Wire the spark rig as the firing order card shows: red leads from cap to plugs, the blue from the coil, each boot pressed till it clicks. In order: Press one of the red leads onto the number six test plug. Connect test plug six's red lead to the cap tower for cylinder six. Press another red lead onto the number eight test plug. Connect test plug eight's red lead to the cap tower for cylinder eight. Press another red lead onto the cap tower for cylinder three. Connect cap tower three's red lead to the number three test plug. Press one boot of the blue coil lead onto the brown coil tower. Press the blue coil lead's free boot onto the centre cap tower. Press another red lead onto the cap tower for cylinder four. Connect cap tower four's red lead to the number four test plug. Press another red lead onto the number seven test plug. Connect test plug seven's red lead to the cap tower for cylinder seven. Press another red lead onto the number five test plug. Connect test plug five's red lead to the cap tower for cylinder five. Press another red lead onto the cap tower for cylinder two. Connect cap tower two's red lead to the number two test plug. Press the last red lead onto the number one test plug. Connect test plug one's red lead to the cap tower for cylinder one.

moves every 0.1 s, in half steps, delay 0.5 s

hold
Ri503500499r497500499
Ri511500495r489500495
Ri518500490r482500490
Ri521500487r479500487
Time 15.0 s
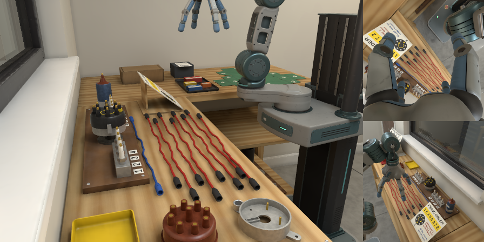C521 R520521551500600500538500408161t500407658i593500658m500593658r407500658e580495559

hold
Ri512500491r488500491
Ri509500493r491500493
Ri507500494r493500494
Rt500501500m500499500
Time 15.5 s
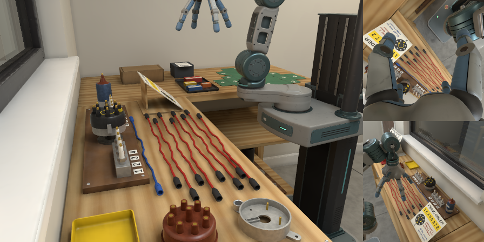C521 R520521551500600500538500408161t500407658i606500651m500593658r394500651e580495559

R498498501t500512500i501500499m500488500r499500499e493498523
R498494501e486494558
R501494502t500511499m500489499e488496554
Rt500511499m500490499e496498529
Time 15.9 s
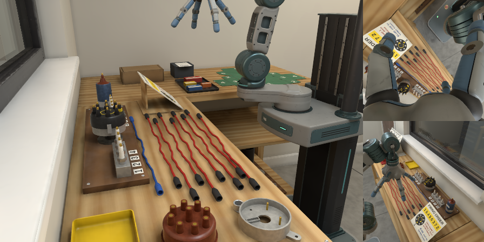C521 R520521551500600500538500408161t500407658i622500640m500593658r378500640e580495559

Rt500512500m500489500
Rt500512500m500488500
R501500502t500513500m500488500
Rt500512500m500488500
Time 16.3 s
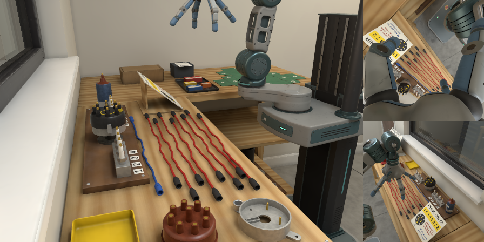C521 R519520551500600500538500408145t500418658i624500638m500582658r376500638e579494565

Rt500512500m500488500
Rt500512500m500488500
Rt500512500m500488500
Rt500512500m500488500
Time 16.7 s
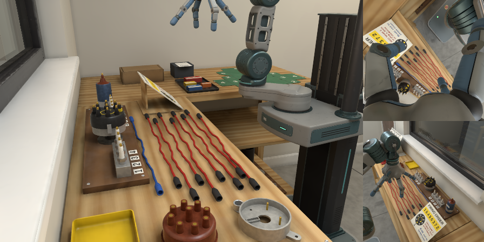C521 R520520551500600500538500408118t500433657i624500638m500569658r376500638e578494568

R500498500t500512500m500488500
R500488500t500512500m500488500e500490500
R500474500t500512500m500487500e500474500
R500460500t500512500m500487500e500462500
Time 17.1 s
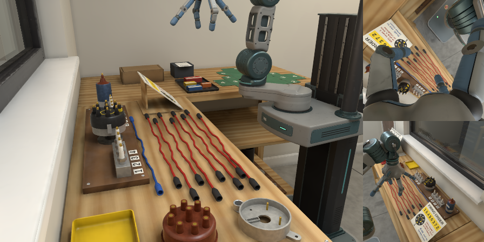C521 R520520551500600500538500408087t500449657i624500638m500555658r376500638e578494568

R500456500t500512500m500487500e500458500
R500464500t500505500m500487500e503460501
R500480500t500505500m500492500e503474501
Rt500504500m500494500
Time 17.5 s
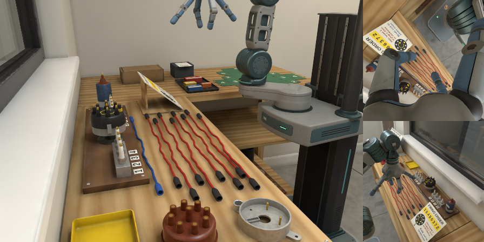C521 R520518551500600500538500408057t500464658i624500638m500541658r376500638e578493568

Rt500505498i499500501m500493497r501500501
Rt500514493i495500504m500479489r505500504
Rt500500501i501500500m500499500r499500500
Rt500496503
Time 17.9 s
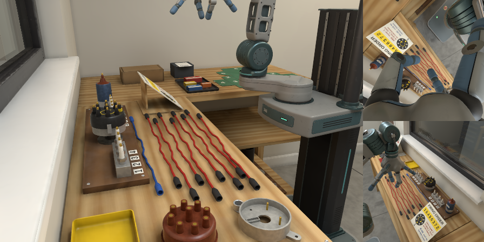C521 R520510551500600500538500408030t500476658i624500638m500525658r376500638e578485568

B505500499
B518500496
Rt500499500 B533500493
B545500490
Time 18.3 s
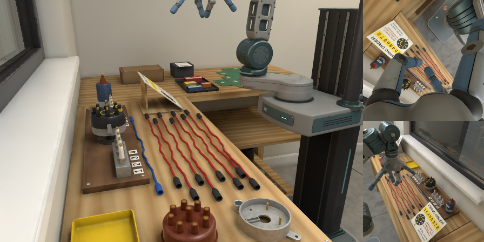C521 R520510551500600500538500408012t500484655i622500640m500515654r378500640e578484568

B551499488
B549499488
B541500492
B527500497
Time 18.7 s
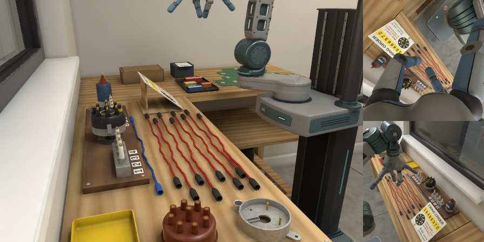C521 R516510550499600500538500407020t500480658i624500638m500519657r376500638e575484567

hold
hold
hold
hold
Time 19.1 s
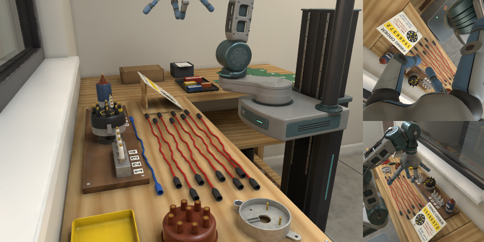C521 R497510546500600500535500406021t500480658i624500638m500520657r376500638e557484561

hold
hold
hold
hold
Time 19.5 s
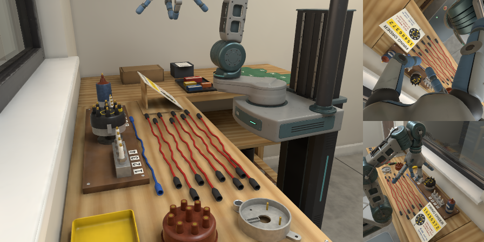C521 R492510544500600500534500406021t500480658i624500638m500520657r376500638e550484559

R498510492500516500500t500502500m500499500
R498518486500534500500t500509496i498500501m500487494r502500501
R495522480499540498500t500504500i499500500m500497500r501500500
R495524480499540498500t500510495i498500502m500485493r502500502
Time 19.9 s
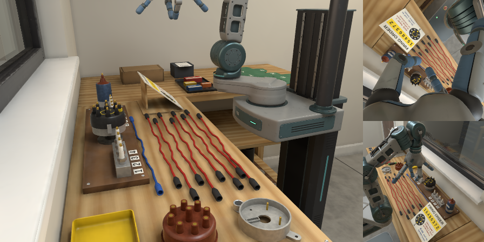C521 R491510544500600500534500406021t500480658i624500638m500520657r376500638e550484559

R496528478499546498500t500498502i501500499m500503503r499500499
R496532473500552500500t500507497i498500502m500490495r502500502
R494534469500554500500t500495503i501500499m500507504r499500499
R494536469499556498500
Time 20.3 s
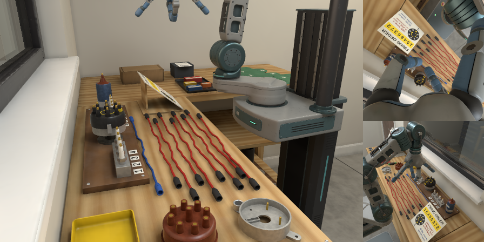C521 R491513542500600500519500402010t500485656i623500639m500514655r377500639e551484558

R493540468501558497500m500508504
R493542466502558499500
R492544464502556499500
R493546461502556499500
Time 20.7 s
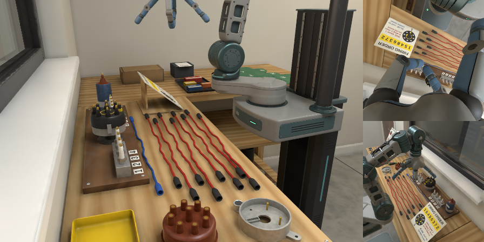C521 R490519537501600499484500401000t500490655i622500639m500508653r378500639e552484556

R491552458502558499500
R490558452503558501500
R489566445504556503500e486498485
R489574439504554503500e479496479
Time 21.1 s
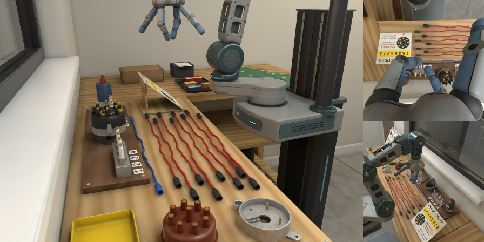C521 R488527531502600500449500414012t500484658i623500638m500515657r377500638e552485553

R486582434504546503500e473496466
R485588427504536503500
R486590425504522505500
R485590432503508505500
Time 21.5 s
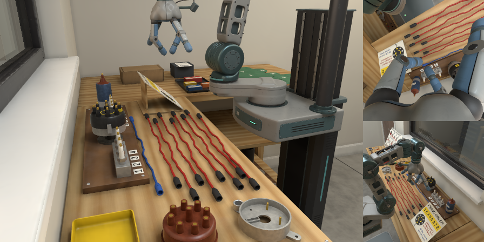C521 R486540520502600501415502448013t500484658i624500638m500516657r376500638e551485548

R486588460
R484584494499498503500
R485570525
R486556544
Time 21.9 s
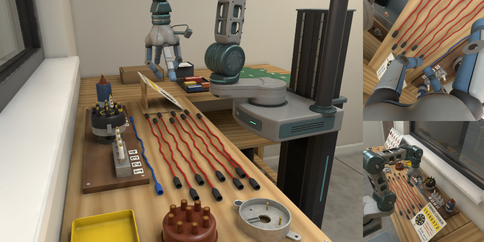C521 R483558506501600504403502476013t500484658i624500638m500516657r376500638e544484541

R489542547
R494530538
R496514520
R499504507
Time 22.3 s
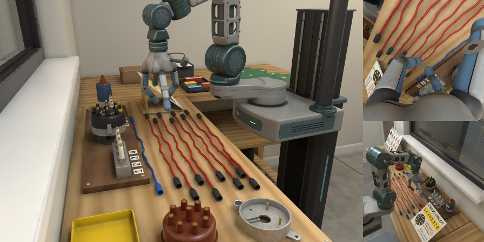C521 R480576499500600506402501478013t500484658i624500638m500516657r376500638e536483533

hold
hold
R493510495
R484522490
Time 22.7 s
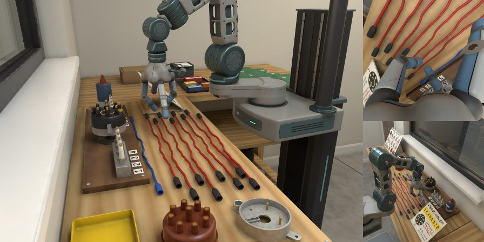C521 R478585508499600505403500478013t500484658i624500638m500516657r376500638e533483534

R477532484
R475536485
R475540485
R479540488
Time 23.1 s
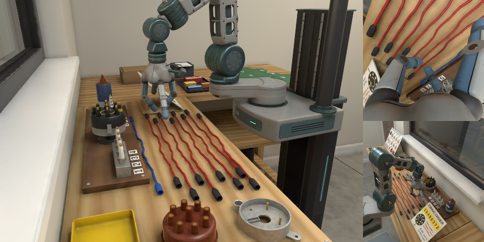C521 R478585508499600505403500478013t500484658i624500638m500516657r376500638e533483535

R489536492
R496530495
R499524498
R500516500
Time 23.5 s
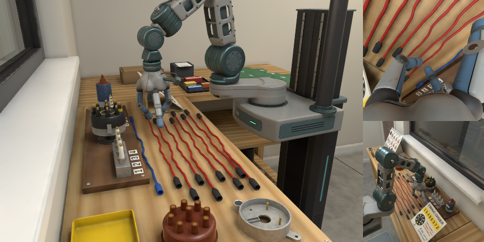C521 R473592505499600505403500478013t500484658i624500638m500516657r376500638e526485530

R501508502
hold
hold
Rt500505500m500495500
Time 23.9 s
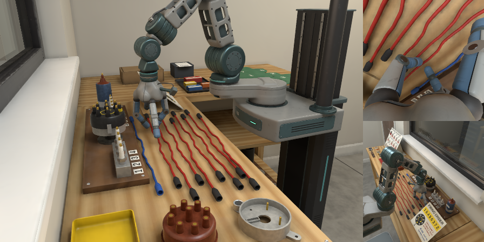C521 R471599504499600505403500477013t500484658i624500638m500516657r376500638e519487526

hold
Rt500505500m500495500
Rt500505500m500495500
Rt500505500m500495500
Rt500505500m500495500
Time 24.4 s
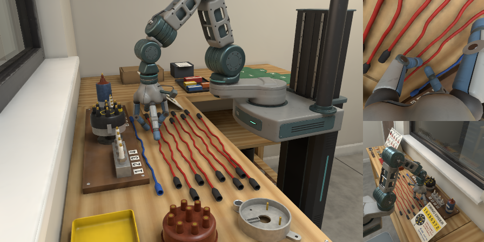C521 R471601504499600505403500477013t500484657i624500638m500516657r376500638e518487525

Rt500506500m500494500
R500504500t500507499m500493499
Rt500505498m500495498
Rt500509495i498500502m500488494r502500502
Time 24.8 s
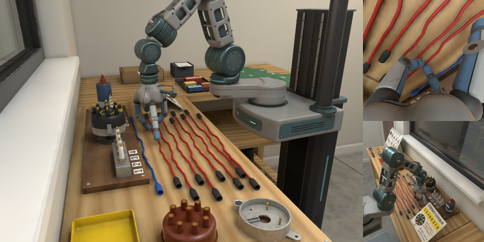C521 R471601504499600505403500477001t500490658i624500638m500510657r376500638e518487525

Rt500513493i494500505m500483491r506500505
Ri493500506r507500506
R501504497500498500500i493500505r507500505
R496498482500496500500i493500505r507500505
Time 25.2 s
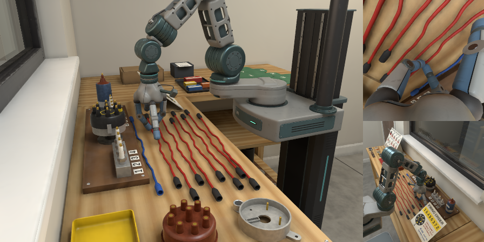C521 R471600504499600505403500478000t500493660i624500638m500509660r376500638e519487526

R493492466502494499500i493500505r507500505
R492498460502494499500i493500505r507500505
R492508464500494500500t500511494i494500504m500484491r506500504
R495510480t500504496i501500500m500491494r499500500
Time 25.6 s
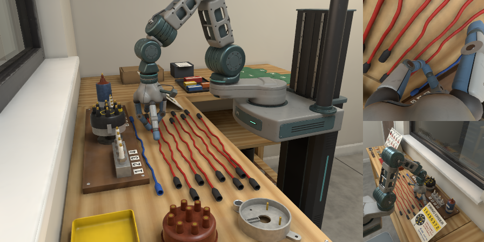C521 R471600504499600505403500478000t500493660i618500643m500508660r382500643e519487526

R498504492t500492498i510500493m500505497r490500493
Rt500483499i514500490m500514498r486500490
Rt500484499i511500491m500516499r489500491
Rt500489500i507500494m500511500r493500494
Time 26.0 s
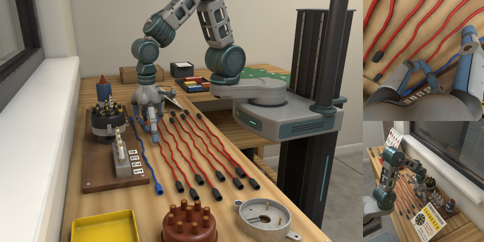C521 R469600497499600505404500474000t500494659i610500649m500509660r390500649e517488522

Rt500495500
Rt500499500
R500498500t500501500
R501482502
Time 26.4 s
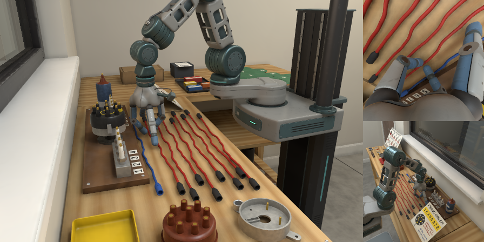C521 R468601495498600505404500473014t500483657i619500642m500515657r381500642e516488520

R498464505
R490456525500502500500
R481458549500506500500t500504500m500497500
R472466571499508498500t500503499i499500500m500496499r501500500
R468472582t500503500i500500499m500497500r500500499
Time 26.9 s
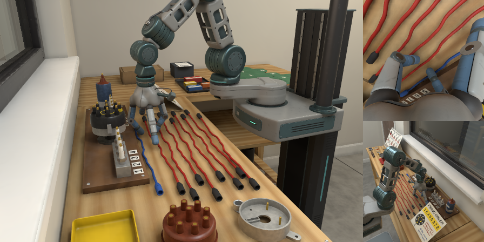C521 R469601495499600505404500473028t500476657i624500638m500523657r376500638e516488520

R468476582499500498500t500502499i499500501m500496499r501500501
R471478578499494498500t500499501i501500499m500501501r499500499
R476482565500490500500t500502499i499500501m500496498r501500501
R481488549499490503500t500500501i501500499m500501501r499500499
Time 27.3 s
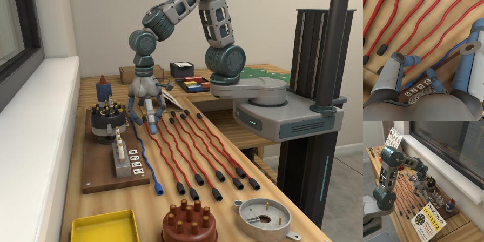C521 R467592501498600505403500475026t500477657i624500638m500523657r376500638e520486525

R490492525
R497496508500498500500
R500500500
hold
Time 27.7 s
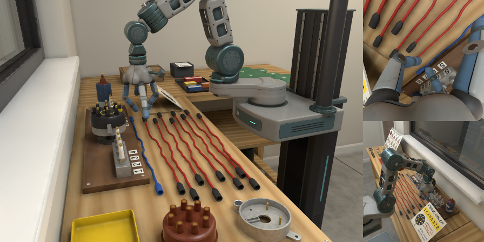C521 R460587518500600504403501474020t500480657i623500638m500519657r377500639e520486534

R502502499t500501500m500499500
R506512499500494500500
R509524500500488500500
R514536502500486500500
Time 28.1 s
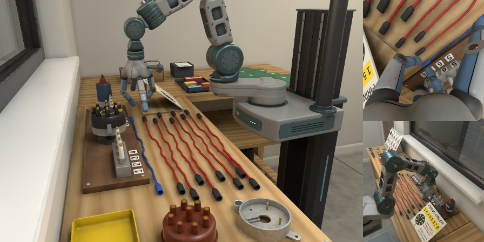C521 R458585524499600503405500470020t500480658i624500638m500519657r376500638e520486538

R516542501500486500500
R515542499500490500500
R513540500500494500500
R507534501
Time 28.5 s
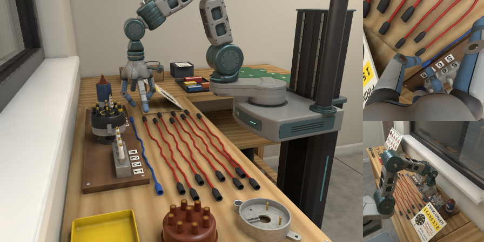C521 R458585524499600503405500469020t500481658i624500638m500519658r376500638e520486538

R503528501
R500522500
R500516500
hold
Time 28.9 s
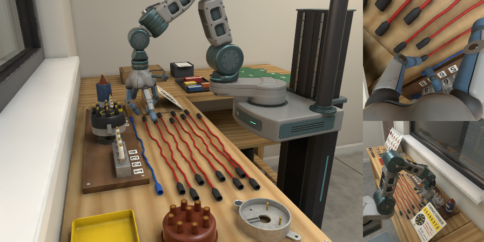C521 R461594524499600503409500459019t500481658i624500638m500519658r376500638e518487537

R500508500t500505500m500495500
hold
Rt500505500
Rt500502498i500500501m500496498r500500501
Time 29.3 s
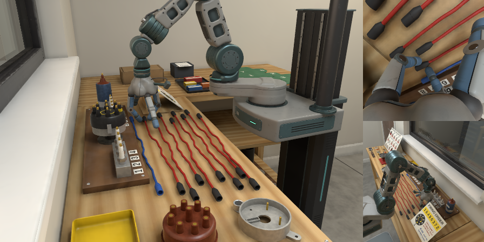C521 R462601524499600503409500458018t500481658i624500638m500519657r376500638e515488537

Rt500507496i496500504m500488494r504500504
Rt500512493i493500506m500481489r507500506
Rt500513493m500480489
Ri493500505m500481489r507500505
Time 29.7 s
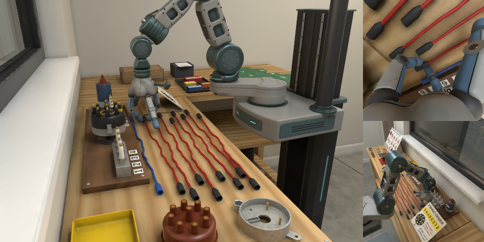C521 R462601525498600503409500458013t500484658i624500638m500516658r376500638e515488537

Ri493500505r507500505
Ri493500505r507500505
Ri493500505r507500505
R502494499i493500505r507500505
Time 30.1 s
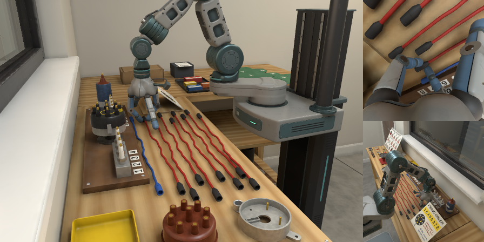C521 R462601524498600503409500458010t500485657i621500641m500514657r379500641e515488537

R502472499i493500504r507500504
R496442497i493500504r507500504
R490420494501500502500
R479412488497510508500i494500503r506500503e541488516
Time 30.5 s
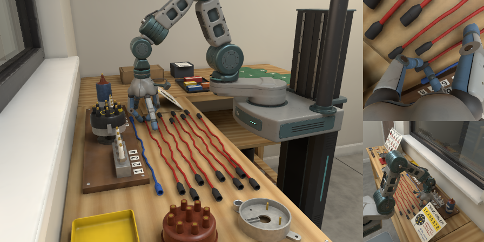C521 R462601524498600503409500458009t500486656i613500647m500514656r387500647e515488537

R466410481492528521500
R462418481489542528500
R468432480485550529500
R474448483482552527500
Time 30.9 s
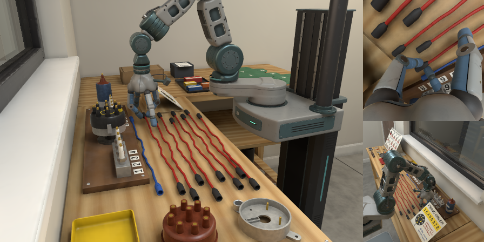C521 R462595524498600503409500458009t500486656i604500653m500514656r396500653e518487537

R479456488477552526500
R477462489474550525500
R476470487474548525500
R474482488472548525500
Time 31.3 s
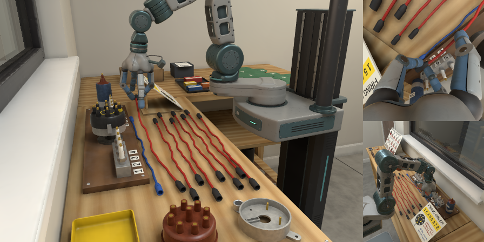C521 R456577521486599500404486475009t500486656i599500655m500514656r401500655e528484540

R472492487467546524500
R471502490465544524500
R472512491462544523500
R474518492459542522500
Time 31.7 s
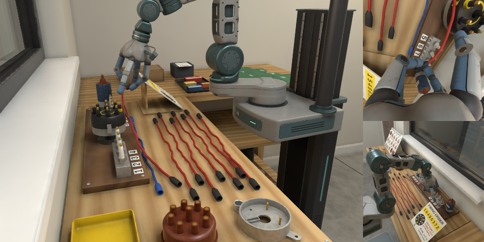C521 R450566517465594494407467516009t500486656i599500655m500514656r401500655e538483541

R477522493458538522500
R480524494456536523500
R482522495455534522500
R485520496458528518500e469500510
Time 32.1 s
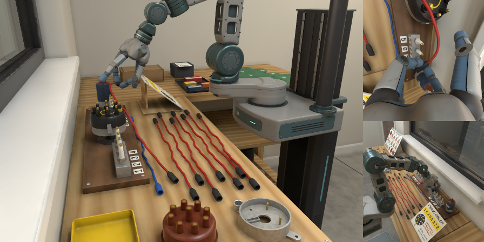C521 R443564515447584489426460554009t500486656i599500655m500514656r401500655e542483541

R486516498465520515500e461500530
R491508500476512509500e468500526
R497502499
hold
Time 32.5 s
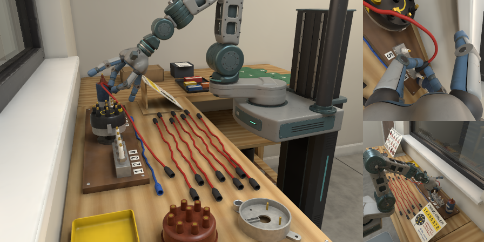C521 R437568513430569483452472583009t500486656i599500655m500514656r402500655e542483540

hold
hold
R500500500
hold
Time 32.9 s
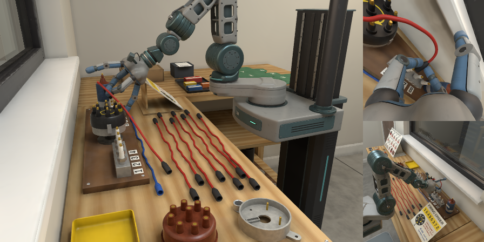C521 R434571513420556479468491594009t500486656i599500655m500514656r402500655e535483543

hold
hold
R500506500497500499500
R500514500496502500500
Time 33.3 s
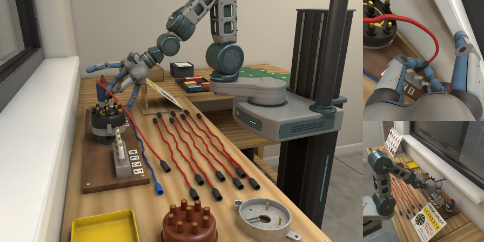C521 R434571512420556479469491595009t500486656i599500655m500514656r402500655e534483543

R501516502
R502516499e484502503
R502514499
R501512502
R502510499
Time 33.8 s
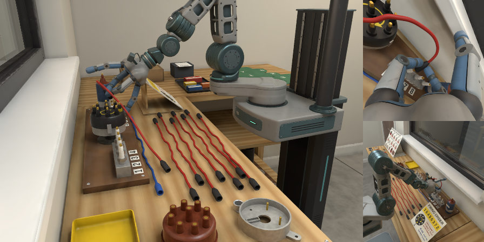C521 R434572512420556478469492595009t500486656i599500655m500514656r402500655e534483543

R502510499502500495500
R497508499508500474500e501502515
R495506498513500449500
R495504498516500432500
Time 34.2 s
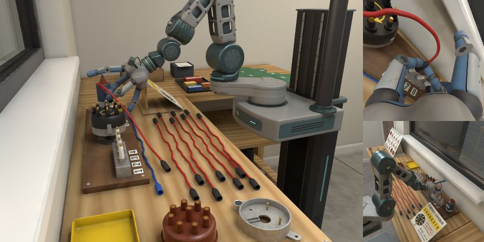C521 R435575513420555478469493595009t500486656i599500655m500514656r402500655e531484543

R492504497521500428500
R495502498517498439500
R497504499511498459500
R504504503500500496500
